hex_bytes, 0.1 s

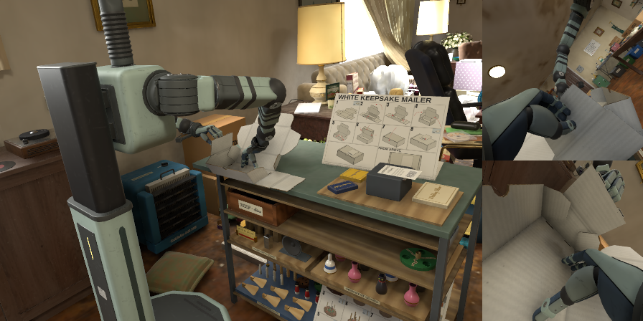R -10 552 1388, -1 100 3, -61 -3 79, 81, tips 13 -14 102, 18 86 105, 3 94 103, -11 91 102. L -141 452 1442, 56 70 -44, -56 71 43, 10, tips 13 -28 105, 17 -51 105, 3 -51 105, -11 -51 102. Base. Camera 1283, -3 35 94, 100 9 0

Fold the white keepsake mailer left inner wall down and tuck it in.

8008008008008008000C48008008008008008008008008008008008007DA83C73D78C80E7F0C4B80082680080F7C48048007DA8008007CD800800800800
